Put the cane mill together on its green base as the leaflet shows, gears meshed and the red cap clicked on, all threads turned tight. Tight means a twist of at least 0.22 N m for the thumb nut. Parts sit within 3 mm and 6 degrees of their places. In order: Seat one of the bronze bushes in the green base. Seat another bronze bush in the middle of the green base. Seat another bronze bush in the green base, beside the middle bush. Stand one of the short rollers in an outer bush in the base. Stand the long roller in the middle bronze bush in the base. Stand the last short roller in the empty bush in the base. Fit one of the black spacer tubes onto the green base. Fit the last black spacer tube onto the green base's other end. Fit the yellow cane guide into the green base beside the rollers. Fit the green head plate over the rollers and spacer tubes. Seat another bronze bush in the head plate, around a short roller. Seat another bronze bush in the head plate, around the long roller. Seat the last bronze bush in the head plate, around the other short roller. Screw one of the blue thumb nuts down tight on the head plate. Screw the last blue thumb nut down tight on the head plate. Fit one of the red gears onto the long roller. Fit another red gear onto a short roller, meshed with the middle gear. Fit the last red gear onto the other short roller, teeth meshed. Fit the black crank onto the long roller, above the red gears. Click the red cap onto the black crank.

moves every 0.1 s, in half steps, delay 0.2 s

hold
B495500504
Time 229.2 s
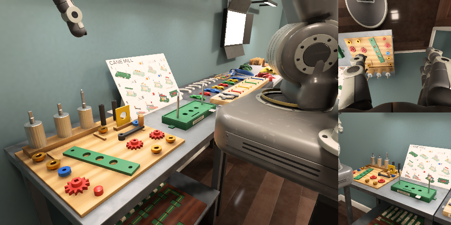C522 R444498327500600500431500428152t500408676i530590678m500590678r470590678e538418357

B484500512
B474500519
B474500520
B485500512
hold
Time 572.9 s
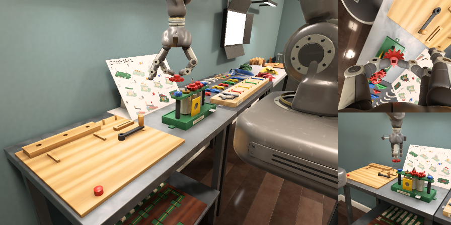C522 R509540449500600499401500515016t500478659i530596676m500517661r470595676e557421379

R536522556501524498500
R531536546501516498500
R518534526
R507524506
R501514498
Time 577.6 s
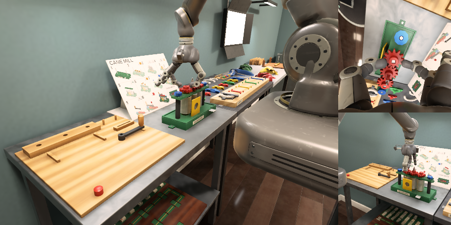C522 R519557466502600497407502538034t500469658i530622659m500527661r470622659e552429396

R495456495i500501499
R485444487
R458458463500502500500r500501500
R431482441500506500500
R418504429500508500500
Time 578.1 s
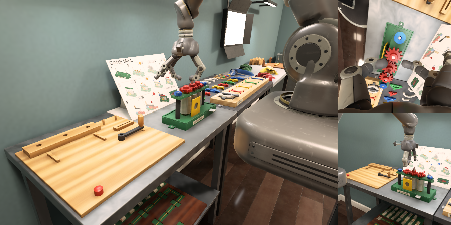C522 R518550465501600497408502538033t500470657i530624657m500527660r470624657e554426391

R418518429500510500500
R420526430500510500500
R419530432500508500500
R420532430502508501500
R422532430501510502500
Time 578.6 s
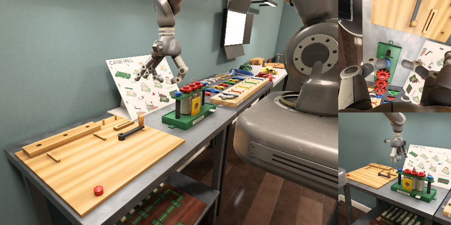C522 R499548449501600498410502544033t500470658i530624657m500527660r470625657e547425384

R424532431501510502500
R423536433502510501500
R423544435502508501500
R428554438499508502500
R437564445499510502500
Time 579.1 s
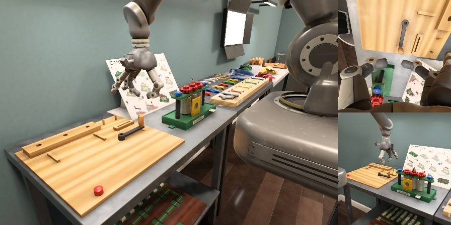C522 R474558428501600499415501553033t500470658i530624657m500527660r470625657e535428381

R446572454501508502500
R464574467501504502500
R480570482
R493550496
R500530500
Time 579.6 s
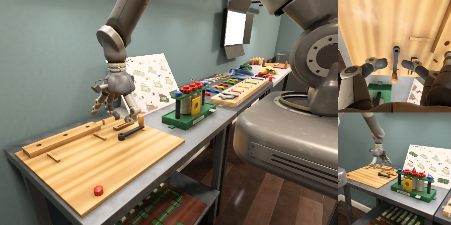C522 R458577413501600500420501559033t500470658i530624657m500527660r470625657e520438380

R502512501
hold
R501500502500502500500
hold
hold
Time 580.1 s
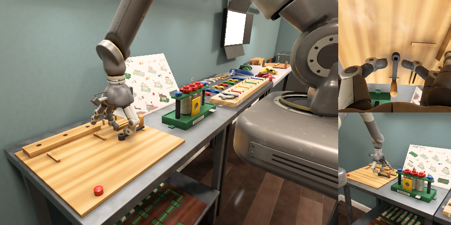C522 R457584413500600500420500560033t500470658i530624657m500527660r470625657e516442382

R498506501
R495514505
R495524505
R499530504
R499526502
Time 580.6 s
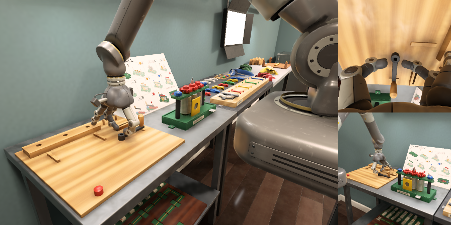C522 R457586413500600500420500560033t500470658i530624657m500527660r470625657e515443383

R500518500i500499501
R500514500
hold
hold
Ri500497503
